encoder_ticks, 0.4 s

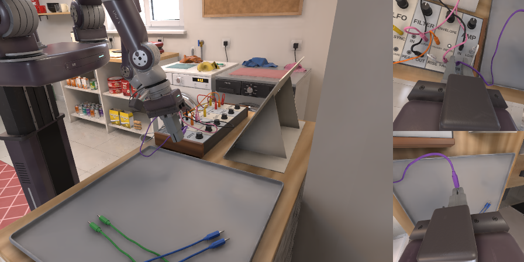R joints 3 24 58 75 -4 4 -76, 494 -213 982, 31 -2 -95, 93 -22 31, 2. L joints -35 45 41 103 15 -49 4, 420 -11 944, 62 -20 -76, -30 -95 0, 18. Torso joints 875. Base. Camera 655 -826 1286, -16 89 -42, 99 16 -3
2081,2317,2713,2904,2005,2097,1178,2,1648,2563,2510,3214,2220,1492,2090,18,875,0,0,2048

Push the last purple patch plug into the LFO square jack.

2128,2168,2882,3108,1674,1584,1455,0,1634,2469,2528,3329,2199,1457,2099,18,884,0,0,2048
